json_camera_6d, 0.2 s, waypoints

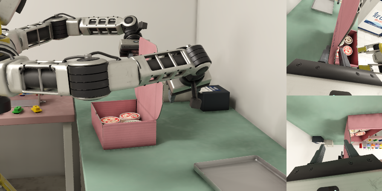R 115 -1 1300, -7 41 91, -94 27 -20, 62. L -15 -93 1585, 16 81 -56, -97 2 -25, 29. Base. Camera 519, 0 -97 -26
{"right": {"position": [0.115, -0.001, 1.300], "rotation": [0.325, 0.871, -0.369, -0.943, 0.269, -0.196], "gripper": 0.062}, "left": {"position": [-0.015, -0.093, 1.585], "rotation": [0.197, -0.580, -0.791, -0.967, 0.015, -0.253], "gripper": 0.029}, "base": [0.000, 0.000, 0.000]}

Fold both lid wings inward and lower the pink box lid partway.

{"right": {"position": [0.115, -0.003, 1.301], "rotation": [0.317, 0.875, -0.366, -0.946, 0.265, -0.186], "gripper": 0.062}, "left": {"position": [-0.015, -0.093, 1.584], "rotation": [0.196, -0.581, -0.790, -0.967, 0.018, -0.254], "gripper": 0.029}, "base": [0.000, 0.000, 0.000]}
